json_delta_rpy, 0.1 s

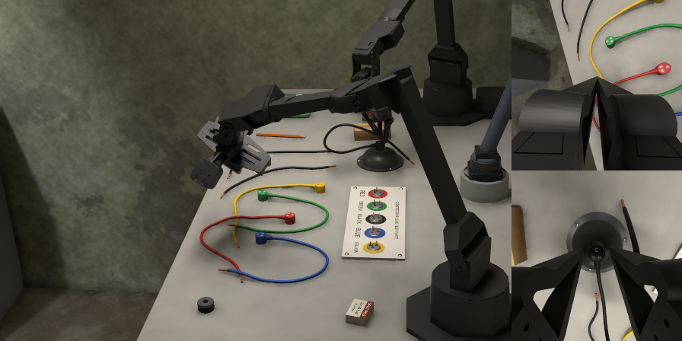R 225 -150 866, -16 -7 -99, -34 94 -1, 32. L 504 153 919, 11 -57 -81, -86 35 -36, 0. Camera 166 1687 1659, 17 -89 -43, -98 -16 -6

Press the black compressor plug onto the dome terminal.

{"right": {"position": {"x": 0.2, "y": 1.0, "z": 0.2}, "rotation": {"roll": 0.2, "pitch": 0.5, "yaw": 0.2}}}
